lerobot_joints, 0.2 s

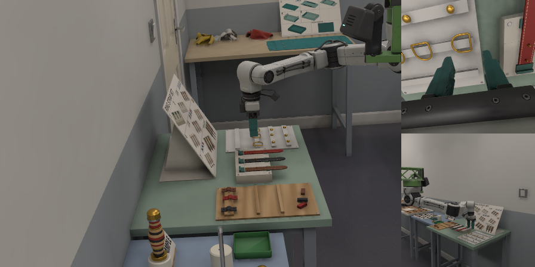R joints 56 79 -93 107 79 -90 38, 850 -90 68, 0 0 -100, -22 98 0, 46. Torso joints 356. Base. Camera 490 1775 805, 27 -89 -36, -96 -26 -9
{"j1.pos": 56.2, "j2.pos": 79.3, "j3.pos": -93.3, "j4.pos": 106.8, "j5.pos": 78.9, "j6.pos": -90.0, "j7.pos": 38.3, "grip.pos": 49, "t1.pos": 356.4, "forward.pos": 0.0, "left.pos": 0.0, "turn_left.pos": 0.0}

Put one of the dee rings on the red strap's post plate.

{"j1.pos": 60.0, "j2.pos": 79.3, "j3.pos": -93.5, "j4.pos": 103.1, "j5.pos": 78.9, "j6.pos": -89.2, "j7.pos": 31.0, "grip.pos": 49, "t1.pos": 356.6, "forward.pos": 0.0, "left.pos": 0.0, "turn_left.pos": 0.0}
